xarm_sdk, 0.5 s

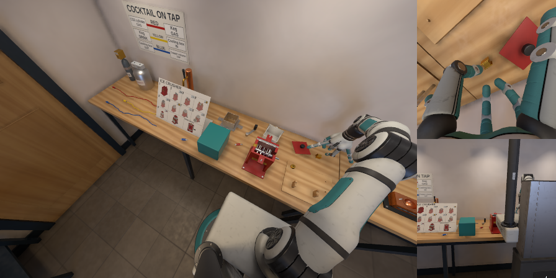R 722 -203 95, 0 0 -100, 100 9 0, 34, tips 0 -25 146, 113 -37 129, 14 20 146, -15 20 146, -113 -37 129. Base. Camera 5 221 840, 48 28 -83, 50 -87 0
arm.set_servo_cartesian([722.1, -202.6, 95.4, 180.0, -0.1, 95.0])
arm.set_gripper_position(184)
arm.move_thumb(0.0, -25.2, 146.3)
arm.move_index(112.7, -36.5, 129.2)
arm.move_middle(14.4, 20.4, 146.2)
arm.move_ring(-14.9, 20.2, 146.2)
arm.move_little(-112.7, -36.9, 129.2)
base.move(0.0, 0.0, 0.0)

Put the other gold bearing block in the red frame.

arm.set_servo_cartesian([723.7, -200.3, 32.1, 180.2, -0.2, 95.8])
arm.set_gripper_position(187)
arm.move_thumb(0.0, -25.3, 146.4)
arm.move_index(113.0, -36.5, 129.7)
arm.move_middle(14.6, 20.8, 146.4)
arm.move_ring(-15.4, 20.5, 146.4)
arm.move_little(-112.5, -36.4, 129.9)
base.move(0.0, -0.1, 0.0)
